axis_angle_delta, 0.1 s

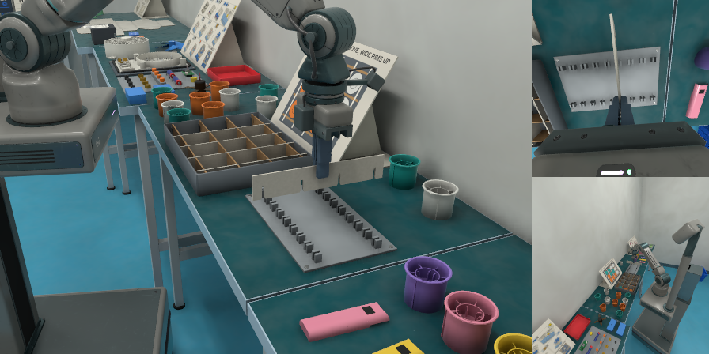R 594 -338 877, 0 -1 -100, 26 -96 1, 2. Base. Camera 423 -1113 1236, 9 90 -43, 99 -10 -1

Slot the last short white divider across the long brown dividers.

position: -1.9 5.3 0.1; rotation: 0.23 0.97 0.00 1.0; gripper: 0.0
base: 0.0 0.0 0.0
